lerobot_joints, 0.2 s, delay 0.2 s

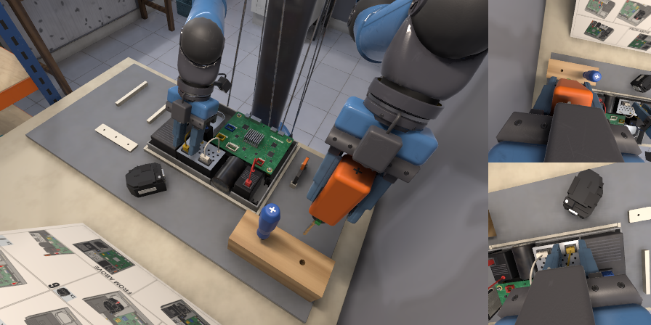R joints -22 17 86 -11 -86 32, 580 -54 96, 34 -6 -94, -18 -98 0, 32. L joints 4 35 87 6 -100 -12, 695 241 269, 40 -7 -91, -17 -98 0, 46. Torso joints 804. Camera 888 158 564, -55 -13 -82, -35 93 9
{"right_j1.pos": -22.4, "right_j2.pos": 16.9, "right_j3.pos": 85.9, "right_j4.pos": -10.6, "right_j5.pos": -85.7, "right_j6.pos": 31.7, "right_grip.pos": 35, "left_j1.pos": 4.5, "left_j2.pos": 35.3, "left_j3.pos": 87.5, "left_j4.pos": 5.9, "left_j5.pos": -99.6, "left_j6.pos": -12.3, "left_grip.pos": 49, "t1.pos": 803.7}

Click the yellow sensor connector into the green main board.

{"right_j1.pos": -22.4, "right_j2.pos": 16.7, "right_j3.pos": 86.2, "right_j4.pos": -10.6, "right_j5.pos": -85.8, "right_j6.pos": 31.7, "right_grip.pos": 35, "left_j1.pos": 5.3, "left_j2.pos": 38.2, "left_j3.pos": 78.8, "left_j4.pos": 6.1, "left_j5.pos": -93.5, "left_j6.pos": -13.7, "left_grip.pos": 39, "t1.pos": 803.8}
